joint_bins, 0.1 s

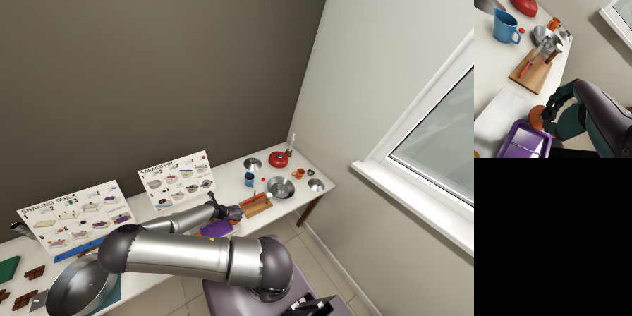R joints -60 80 -47 120 -128 -24 -105, 368 -45 136, 0 -1 -100, -6 -100 1, 21, tips 15 27 124, 24 64 125, 6 62 125, -10 42 56, -22 42 51. Torso joints 901. Base. Camera 15 119 989, 63 -32 -71, -46 -89 0

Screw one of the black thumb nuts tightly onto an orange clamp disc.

129 129 129 127 129 129 128 18 128 128 128 128 128 128 128 128 128 128 128 128 128 128 128 128 128 128 128
